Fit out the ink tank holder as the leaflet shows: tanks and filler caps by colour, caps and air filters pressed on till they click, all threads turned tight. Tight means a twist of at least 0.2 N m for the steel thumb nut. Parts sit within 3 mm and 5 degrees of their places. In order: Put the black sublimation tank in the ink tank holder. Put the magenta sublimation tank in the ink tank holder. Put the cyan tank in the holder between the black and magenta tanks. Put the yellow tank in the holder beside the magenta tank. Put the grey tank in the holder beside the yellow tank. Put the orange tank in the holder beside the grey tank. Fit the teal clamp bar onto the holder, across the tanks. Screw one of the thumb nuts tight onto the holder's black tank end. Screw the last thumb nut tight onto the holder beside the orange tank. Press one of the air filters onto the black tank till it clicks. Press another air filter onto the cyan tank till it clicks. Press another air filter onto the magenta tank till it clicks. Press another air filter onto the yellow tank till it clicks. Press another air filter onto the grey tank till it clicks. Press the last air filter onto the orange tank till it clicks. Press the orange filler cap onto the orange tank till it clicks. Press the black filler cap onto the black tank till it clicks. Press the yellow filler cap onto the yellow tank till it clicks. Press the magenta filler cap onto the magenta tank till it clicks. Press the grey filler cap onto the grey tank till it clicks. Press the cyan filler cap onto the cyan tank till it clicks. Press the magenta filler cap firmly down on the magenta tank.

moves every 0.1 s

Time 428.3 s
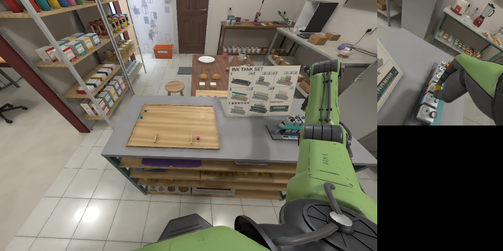C549 R649604369494599510599507491004t515533624i516559625m507545566r490542558e599576301

R546510479508518497500
R528518487505512497500
R509523495501505498500
R499518500
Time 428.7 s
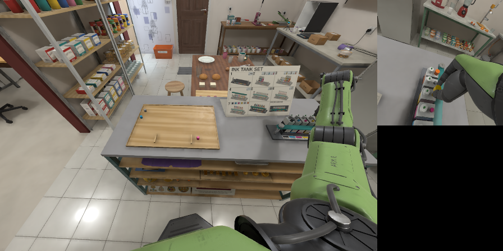C549 R666611362501598518595505470004t516533625i516559625m507545566r490542558e602575298

hold
hold
hold
hold
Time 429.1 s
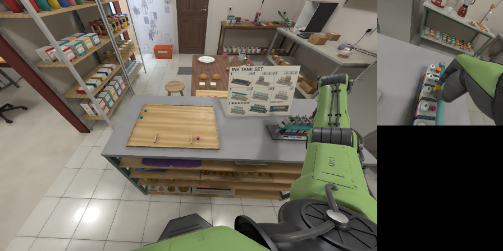C549 R665612362501598518595504470004t516533625i516559625m507545566r490542558e602576298

hold
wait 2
R499502499500501501500t501510496i501491497m500500499
R499504498500503501500t501511496i501490497m500500498r500500499
R499505498i501489497
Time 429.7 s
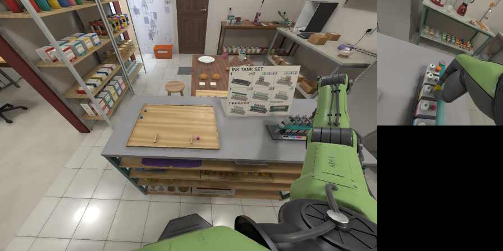C549 R665613362501598518595505469003t516534624i516559625m507545565r490542557e601576298

R499504499r500501499
R500504500t500510497m500500499
R500504500
hold
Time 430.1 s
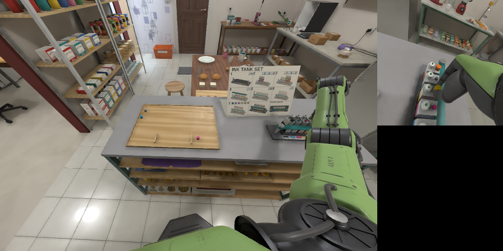C549 R665615361501598518595505468003t516534624i516559626m507545563r490543556e601577298

hold
hold
hold
R499501500
R499502500
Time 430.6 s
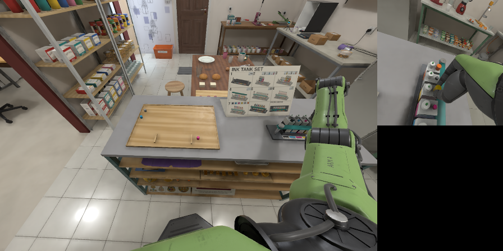C549 R665616361501598518595505468003t515534624i516559626m507545563r490543556e601577298

R500502500
R500501500
hold
hold
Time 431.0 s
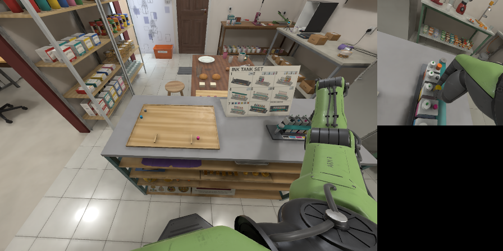C549 R665616362501598518595505468003t515534624i516559626m507545563r490543556e601577298

R499502500t501516495i503482493
R499505500500500499500t502523492i505476489
R499507500499499498500t502524491i505475489
R499509500
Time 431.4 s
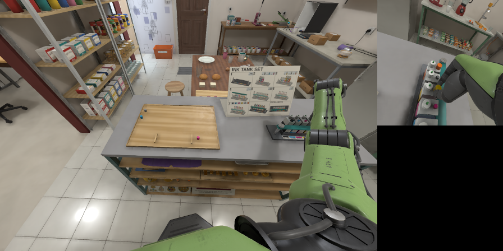C549 R665617362503598518595503469002t515534624i516558625m507545563r490543556e601578298

R499509501
R500508501r500500499
R500504501
R500500500
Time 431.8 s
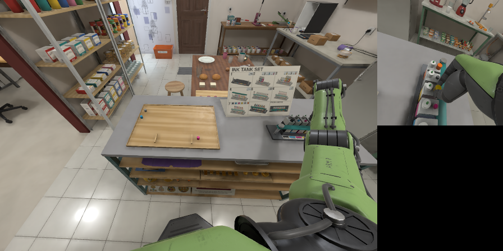C549 R665617362503598518595503469002t516534624i516558625m507545563r490543556e601578298

R500497501
R500494500500499500500t501523491i504477490
R499494500
Rt502522492i504479491
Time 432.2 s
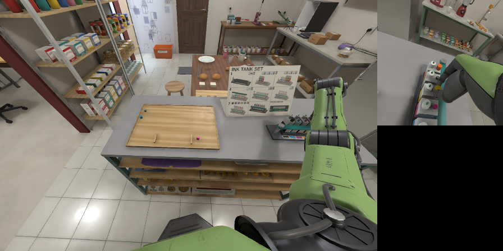C549 R665616361503599517595503469002t514534624i518557625m507545563r490543555e601578297

Rt502521493i502480491
Rt503520493i502481492
Rt502515495i502486494
R499498499500501500500t501505498i500495498
R499499499t500499500i500501500
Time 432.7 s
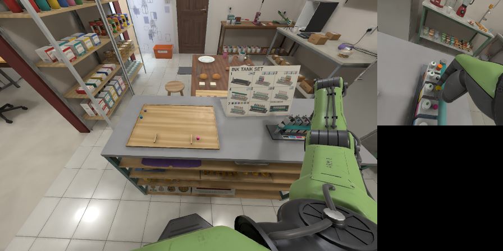C549 R665616361503598517595503469003t514533624i516558625m507545563r490543555e601578297

Rt500498500i500502500
R499499499t500497500i499503500
Rt500496500i499504500
R500499500t501497500i500505500m500501503r500498504
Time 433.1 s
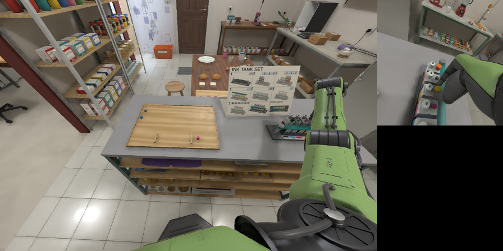C549 R665616361503598517595503469008t513530624i515562625m507545563r490543555e601578297

R500486500501500500500i500503500m500499504r500497506
R496473501500498500500t501498500i500504500m500499508r500498508
R480470505494489498500t501495500i500506500m500500505
R461477509488478497500m500501504r500500504
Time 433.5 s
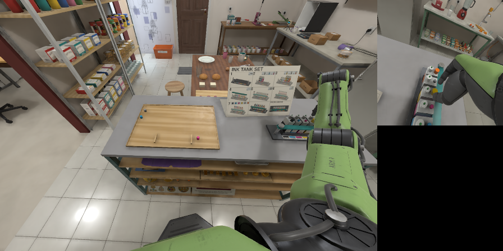C549 R662607362503599515597501475014t515526624i515568625m507544570r490540563e602577297

R447486512485473496500m500500502
R440492512485471496500m499500502r500500502
R436498511487471497500
R435502510489471497500m500500502
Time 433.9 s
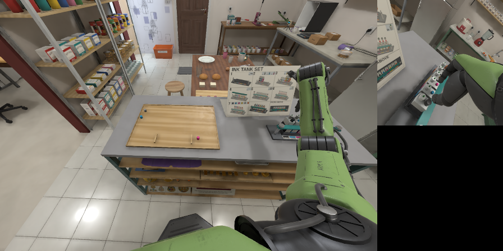C549 R638603366507600496599494516019t515523624i516571625m506544572r490540566e598586297

R435505509490471497500
R435507507492471498500
R436510506494472498500
R435512504495473499500
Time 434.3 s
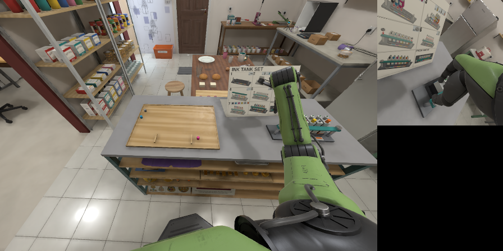C549 R612606369515598489583493555019t515523624i516571625m506544574r490540566e591596296

R435513501496473499500
R435514499497474500500
R435514497498475501500
R436514495498476502500
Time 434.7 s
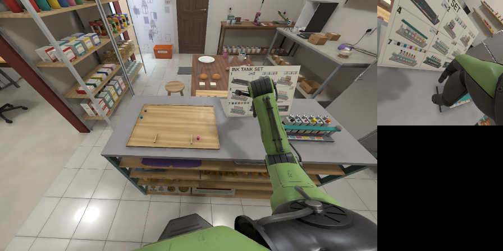C549 R589610368520598491561495579019t515523624i516571625m506544574r490540566e581607295

R436515493498477503500
R437514491499479504500
R438513488499480505500
R437513486499481506500
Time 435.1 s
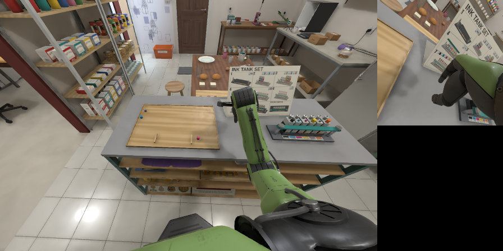C549 R560617364517598496529499596019t515523624i516571625m506544574r490540566e567617292

R438513485499481507500
R438512484499482507500
R440511482499482508500
R441512481500482508500
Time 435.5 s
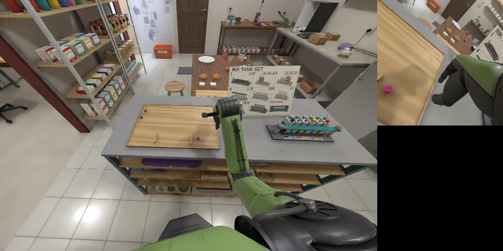C549 R534622357508600498502501600019t515523624i516571625m506544574r490540566e549625287

R444512481500482507500
R451513482500484506500
R469519489500490504500
R488524496
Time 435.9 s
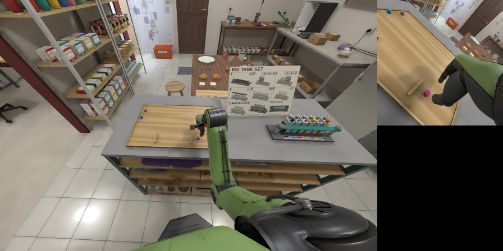C549 R515628351501600500480500598019t515523624i516571625m506544574r490540566e535630278

R498517499
hold
R499501500
hold
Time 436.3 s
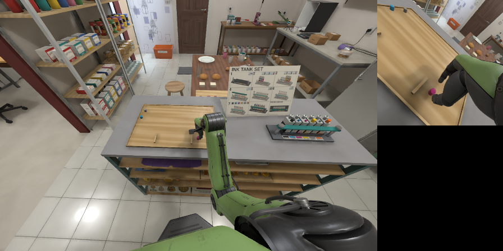C549 R514632350500600500480500598019t515523624i516571625m506544574r490540566e534632274

R500501500t500503500i499497500
R500507501t500505499i500496499m500499500r500500499
R500515502t500503500i500497500r500499500
R499518502t500510500i501491500
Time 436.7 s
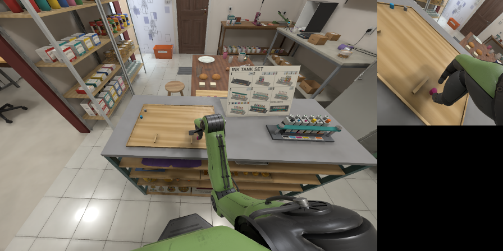C549 R514636351500600499480500598014t515527624i515568625m507543574r490540566e535632273

R500516501t500510501i500490501
R500509500t500502500i500498500
Rt501506498i501493498m500500498r500501498
R500501500m500500497r500500497
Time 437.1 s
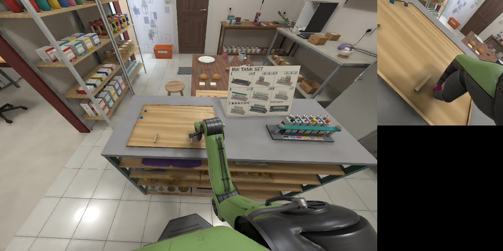C549 R514640351500600500480500598004t515533624i516561625m507543573r490540566e535633271

Rt501507498m500500497r500500497
Rt500506499m500500497r500500497
R500498500m500500497r500500497
R500486500m500500497r500500497
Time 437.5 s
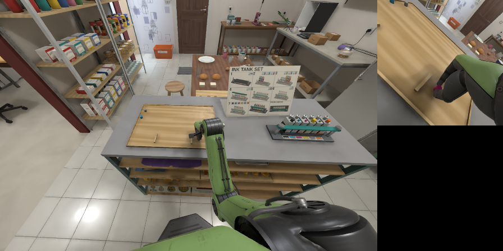C549 R514640351500600500480500598003t515534624i516560625m507543569r490540562e535633271

R500474500m500500497r500501497
R500479500
hold
Rt501506498m500501499r500501499
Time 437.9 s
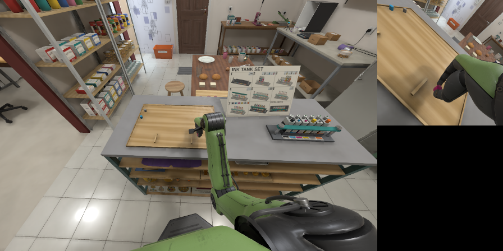C549 R515633351500600500480500598003t515534624i516560625m507543567r490541559e535632275

hold
hold
hold
R518490507500507498500
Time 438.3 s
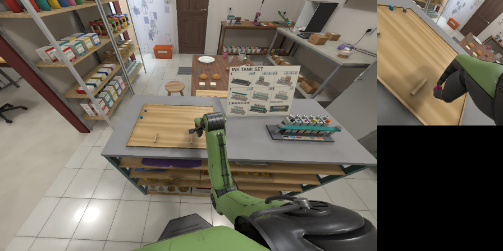C549 R515633351500600500480500598003t515534624i516560625m507544566r490542558e535631275

R538480515501514496500
R552477519501517495500
R557480519500518494500
R560482518500519493500
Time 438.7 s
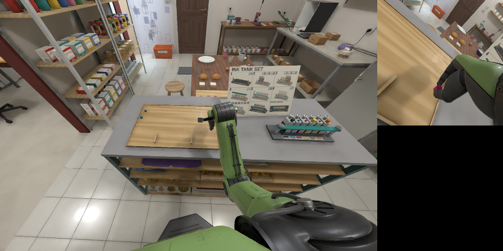C549 R534624358507600499502500600003t515534624i516560625m507544566r490542558e549626285

R561483517500519493500
R562484515500520493500
R564484514500520494500
R564484513500520494500
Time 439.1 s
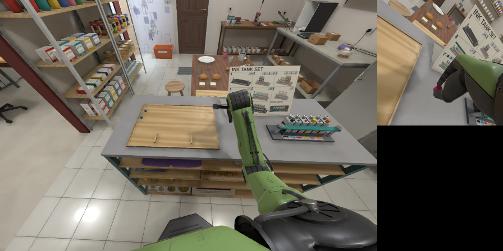C549 R560618365515599496531499595003t515534624i516560625m507544566r490542558e566618292

R564484511501521495500
R563485509501522496500
R565485507501523497500
R565485504501524498500
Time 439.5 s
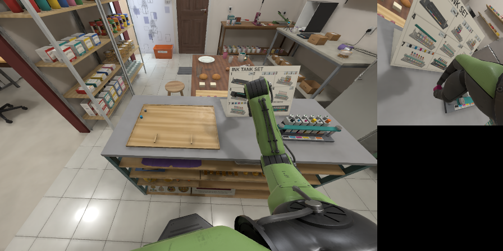C549 R587611369518598491559496580003t515534624i516560625m507544566r490542558e581607296

R565485501501524499500
R566486499502524499500
R566487497503524500500
R566490495504525501500
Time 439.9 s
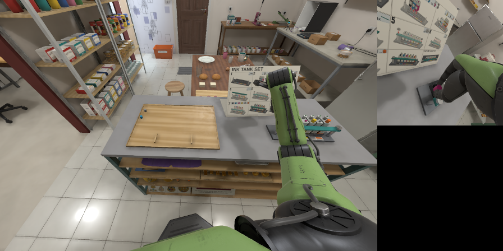C549 R614605369514598487584495555003t515534624i516560625m507544566r490542558e591595297

R566494493505525502500
R566498491506525502500
R564501489508525502500
R561506489510525503500
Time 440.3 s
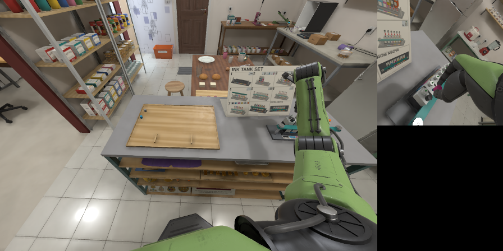C549 R642604366506599492598496520003t515534624i516560625m507544566r490542558e598584297

R553512490510524504500
R532520493507515503500
R511525498502506500500
R499518501
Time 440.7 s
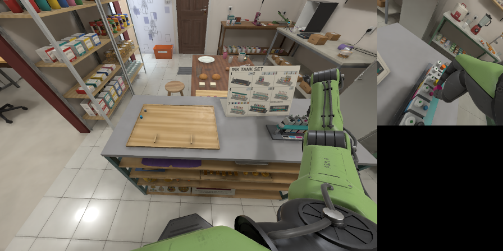C549 R656610363500600500600500496003t515534624i516560625m507544566r490542558e600580298

R498507501
hold
hold
R498503500t502509497i501490497m500500499
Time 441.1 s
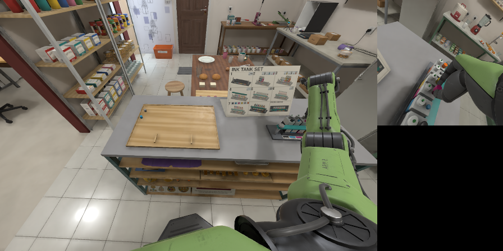C549 R656613363501600500600499496003t515534624i516560625m507544566r490542558e600581297

R497505499500501500500t502510497i501489496m500500498r500501499
R498505499r500501498
R499504500500501500500t501510497m500500498
R500504500
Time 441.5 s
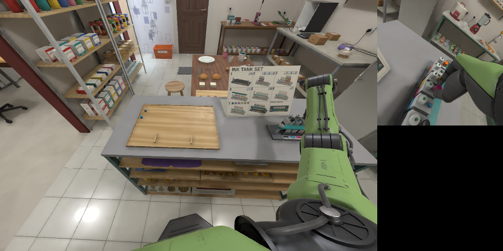C549 R656614363502600500600498495003t516534624i516560625m507545564r490543557e600582297

R500504500
hold
R499501500
hold
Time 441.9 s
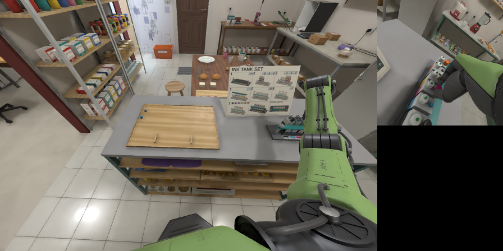C549 R656616363501600500600499495003t516534624i516560625m507545563r490543556e600582297

hold
R499502500t501513496i502487496
R499504500t502521492i504480492
R500506500t502524490i504477490
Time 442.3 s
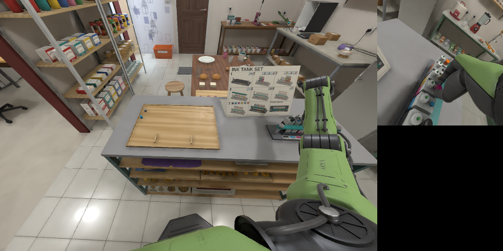C549 R656617363502600500600498494001t515536624i518559625m507545563r490543556e600583297

R500507500500501501500
R500508500i501476489
R501509501t506521492
R501509501t508521492
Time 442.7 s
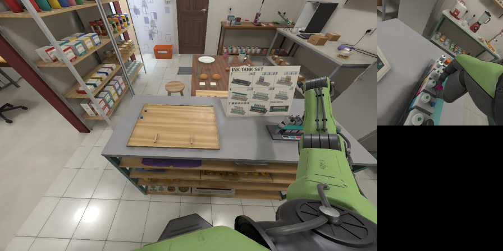C549 R656617363501600501600499494000t511536623i518559625m507545563r490543556e600583298

hold
R500505499t510523491i502477490
R500501499
R501498500
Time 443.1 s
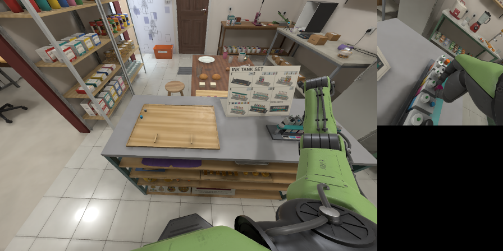C549 R656617363501600500600499494001t513536623i518559625m507545563r490543556e599582297

R500495500
R500495500500499500500t510520492i502481492
Rt508513496i500488496m500501499r500501499
R499496499500500500500t507515495i500486495
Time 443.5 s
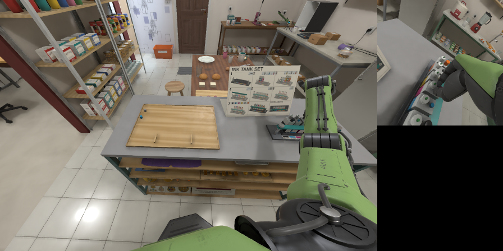C549 R656616363501600500600499495000t519540623i517555624m507545562r490543556e599582297

R499497499t503514495i501487495
Rt501509497i501490496
R499499498t501503499i501497499
R499501498500501500500t501499500i500501500
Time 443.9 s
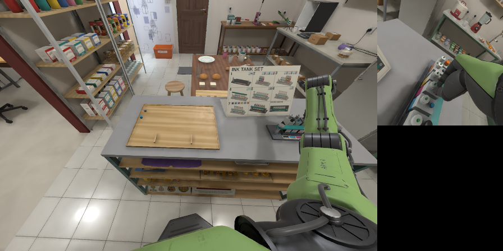C549 R656616363501600500600499495000t518540623i517555624m507545562r490544555e599582297

Rt501498500i501502500
R499501498t501496500i500503500
Rt500495500i499504500
R500498499
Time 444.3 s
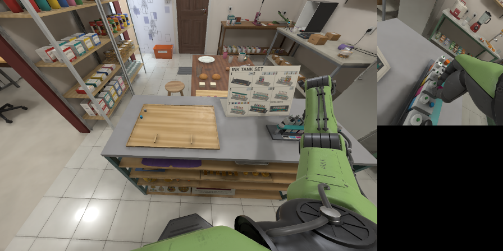C549 R656616363500600500600500494002t519535623i517560624m507545562r490544555e599582297

R500486499i500503500
R497473501501499500500t500496500i500504500m500500502r500499502
R483470508500494502500t498492501i499508501m500499506r500499505
R467476516498489504500t497491501r500499506
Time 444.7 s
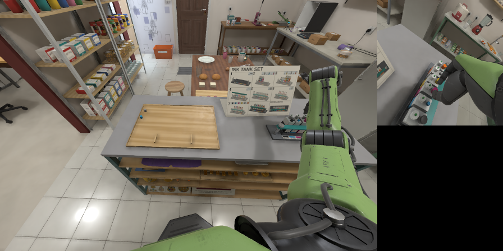C549 R651606365499600500600501499011t518529623i516566625m507545566r490543559e600580299

R454486522497486506500t497493501i499505501m499500506r500499505
R447493524496486507500m499500506r500499505
R444498524496486508500m500500502r500498504
R443501523496486508500t499499500m500500502r500498503
